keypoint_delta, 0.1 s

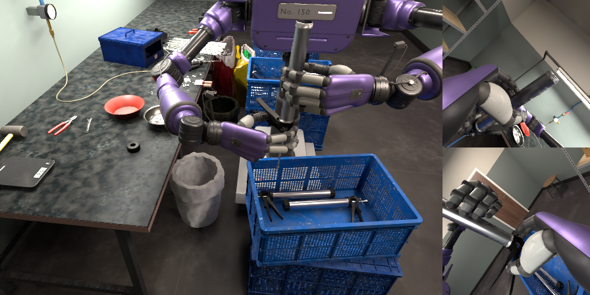R 219 639 959, 73 10 67, 65 18 -74, 91, tips 24 29 217, 43 141 219, 9 152 218, -17 75 98, -39 73 89. L 246 425 955, -73 1 68, 68 3 73, 66, tips 26 -36 218, 37 -128 219, 7 -128 219, -21 -129 213, -48 -133 191. Camera 1635, 0 62 79, 100 0 0

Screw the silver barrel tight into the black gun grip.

R489501515540500472501495479t504526496i498489499m501487499r500500499l501500500 L512501518468502482484503458t500501500i500500500m500500500r500500500l500500500
